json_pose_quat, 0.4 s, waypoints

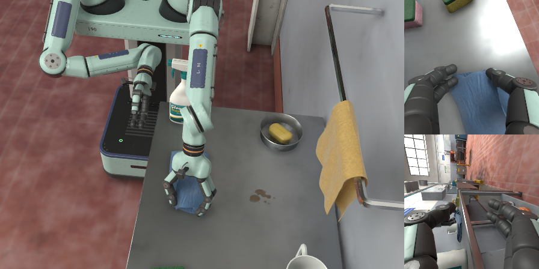R 536 56 876, 98 -1 -21, -21 0 -98, 70, tips 0 -47 176, 15 45 178, -15 45 178. L 900 280 916, 42 -2 -91, -25 -96 -9, 62, tips 0 43 177, 15 -41 178, -15 -42 178. Camera 1562 323 2033, -64 -2 -77, -8 100 5
{"right": {"position": [0.536, 0.056, 0.876], "rotation": [0.443, -0.548, 0.550, -0.447], "gripper": 0.070, "thumb": [0.000, -0.047, 0.176], "index": [0.015, 0.045, 0.178], "middle": [-0.015, 0.045, 0.178]}, "left": {"position": [0.900, 0.280, 0.916], "rotation": [0.018, -0.968, 0.131, -0.215], "gripper": 0.062, "thumb": [0.000, 0.043, 0.177], "index": [0.015, -0.041, 0.178], "middle": [-0.015, -0.042, 0.178]}}

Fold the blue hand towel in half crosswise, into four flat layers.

{"right": {"rotation": [0.444, -0.548, 0.549, -0.448]}, "left": {"position": [0.905, 0.274, 0.913], "rotation": [0.025, -0.971, 0.083, -0.221], "gripper": 0.069, "thumb": [0.000, 0.046, 0.176], "index": [0.015, -0.043, 0.178], "middle": [-0.015, -0.045, 0.178]}}
